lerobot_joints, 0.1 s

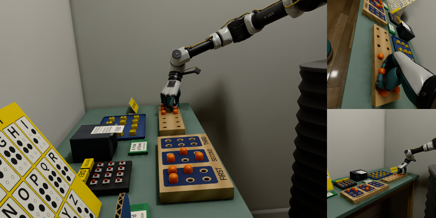R joints -13 73 69 116 -54 -74, 319 -604 26, 0 0 -100, 83 56 0, 9, tips 18 29 107, 18 63 109, 6 43 74, -10 40 66, -22 39 59. Torso joints 414. Base. Camera 945 370 365, -49 -83 -27, -85 52 -6
{"j1.pos": -13.4, "j2.pos": 72.8, "j3.pos": 68.6, "j4.pos": 116.5, "j5.pos": -54.4, "j6.pos": -73.8, "grip.pos": 9, "thumb_x.pos": 17.8, "thumb_y.pos": 29.2, "thumb_z.pos": 106.9, "index_x.pos": 18.0, "index_y.pos": 62.9, "index_z.pos": 108.5, "middle_x.pos": 6.1, "middle_y.pos": 43.3, "middle_z.pos": 73.7, "ring_x.pos": -10.1, "ring_y.pos": 40.1, "ring_z.pos": 65.9, "little_x.pos": -21.7, "little_y.pos": 39.3, "little_z.pos": 59.1, "t1.pos": 414.0, "forward.pos": 0.0, "left.pos": 0.0, "turn_left.pos": 0.0}

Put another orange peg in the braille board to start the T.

{"j1.pos": -13.7, "j2.pos": 72.9, "j3.pos": 68.7, "j4.pos": 116.7, "j5.pos": -54.2, "j6.pos": -73.8, "grip.pos": 9, "thumb_x.pos": 16.8, "thumb_y.pos": 29.2, "thumb_z.pos": 105.9, "index_x.pos": 18.0, "index_y.pos": 59.9, "index_z.pos": 106.5, "middle_x.pos": 6.1, "middle_y.pos": 43.6, "middle_z.pos": 73.4, "ring_x.pos": -10.2, "ring_y.pos": 40.2, "ring_z.pos": 65.4, "little_x.pos": -20.7, "little_y.pos": 39.3, "little_z.pos": 58.1, "t1.pos": 414.0, "forward.pos": -0.1, "left.pos": 0.0, "turn_left.pos": 0.0}
